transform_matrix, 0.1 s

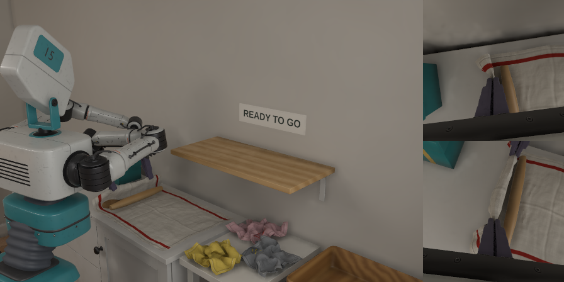R 420 69 121, 38 -3 -93, -9 -100 0, 2. L 606 22 119, 24 -5 -97, -23 -97 0, 2. Base. Camera -827 -1206 839, 81 51 -29, 53 -85 -1
right matrix: 0.923 -0.089 0.375 0.420 -0.083 -0.996 -0.030 0.069 0.377 -0.003 -0.926 0.121; gripper: 0.002
left matrix: 0.943 -0.229 0.241 0.606 -0.223 -0.973 -0.054 0.022 0.247 -0.003 -0.969 0.119; gripper: 0.002
base: 0.000 0.000 0.000

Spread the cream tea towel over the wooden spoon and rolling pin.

right matrix: 0.923 -0.090 0.374 0.416 -0.084 -0.996 -0.033 0.054 0.375 -0.001 -0.927 0.121; gripper: 0.005
left matrix: 0.943 -0.229 0.241 0.603 -0.223 -0.973 -0.054 0.007 0.247 -0.003 -0.969 0.118; gripper: 0.000
